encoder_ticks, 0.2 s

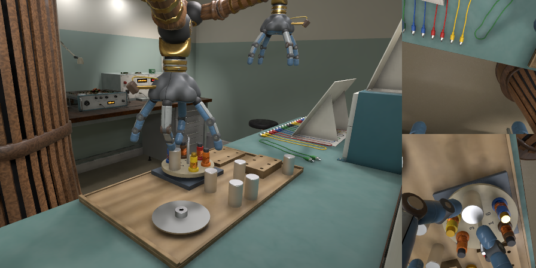R joints 50 78 -125 128 57 -72 8, 442 -167 124, 0 0 -100, 17 99 0, 35, tips 0 -26 179, 116 0 177, 0 28 179, -116 0 176. L joints 45 72 -74 83 69 -103 145, 777 326 338, 0 0 -100, 37 -93 0, 195, tips 0 110 179, 110 0 179, 0 -110 179, -110 0 179. Torso joints 567. Camera 548 -838 330, -5 96 -26, 100 6 3
2615,2939,623,3509,2698,1233,2135,35,0,-26,179,116,0,177,0,28,179,-116,0,176,2561,2864,1207,2996,2837,877,3698,195,0,110,179,110,0,179,0,-110,179,-110,0,179,567

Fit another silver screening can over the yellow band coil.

2641,2973,634,3517,2729,1246,2083,54,0,-37,179,136,0,165,0,37,179,-136,0,165,2561,2864,1207,2997,2837,877,3699,195,0,110,179,110,0,179,0,-110,179,-110,0,179,567
